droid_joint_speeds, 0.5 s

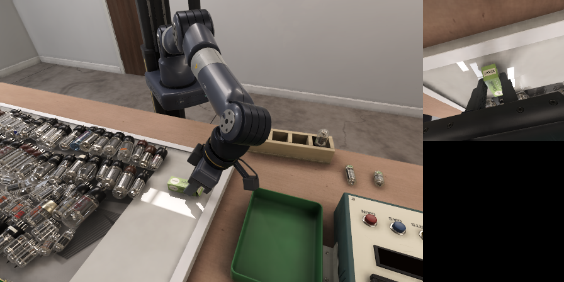R joints 9 77 20 -25 101 -55, 651 -189 45, -36 -36 -86, 70 -71 0, 26. Torso joints 494. Camera 998 -306 468, -70 34 -63, 46 89 -3

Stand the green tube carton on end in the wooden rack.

[0.00, 0.00, -0.01, 0.00, 0.01, 0.00, 0.79, 0.000]
